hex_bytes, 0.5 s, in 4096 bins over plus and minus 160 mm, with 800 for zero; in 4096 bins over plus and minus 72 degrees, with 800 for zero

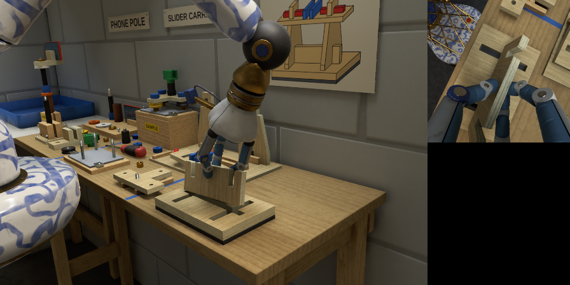R -13 244 681, -37 89 27, 77 13 63, 10, tips 0 -9 147, 7 13 146, -7 12 146. Base. Camera 331, -1 27 96, 100 5 0

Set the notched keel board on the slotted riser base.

7E08498407F88007FCFFF800800800800800800800800800800800800
